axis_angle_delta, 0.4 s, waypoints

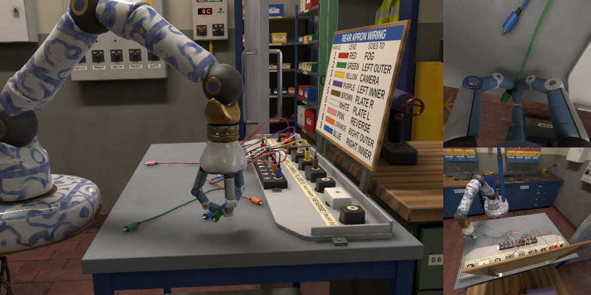R 537 -201 894, -2 1 -100, 95 -30 -2, 3, tips 0 -13 132, 4 3 132, -9 5 132. Base. Camera 512 -970 1203, 3 97 -22, 100 -4 -3

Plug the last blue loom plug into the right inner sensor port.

position: 1.0 0.6 -4.4; rotation: -0.06 -0.26 0.96 2.6; gripper: 0.0; thumb: 0.0 0.2 -0.1; index: -0.3 -0.3 -0.3; middle: 0.2 -0.2 -0.1
base: 0.0 0.0 0.0
